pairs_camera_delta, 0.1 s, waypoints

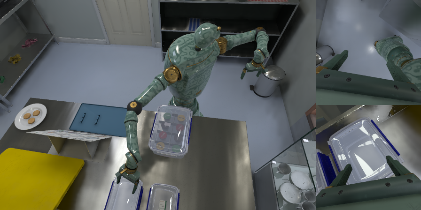R -180 462 1037, -25 90 36, -86 -38 33, 98. L 679 -212 1347, 6 57 82, -99 14 -3, 110. Base. Camera 1204, -7 -57 -82

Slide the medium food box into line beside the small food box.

R: position x=-1 y=+13 z=+3 rotation rx=+0.6 ry=+0.0 rz=-0.2 grip=+1 | L: position x=-1 y=+2 z=-2 rotation rx=+0.3 ry=+0.0 rz=+0.0 | base forward=+0 left=+0 turn_left=+0.0
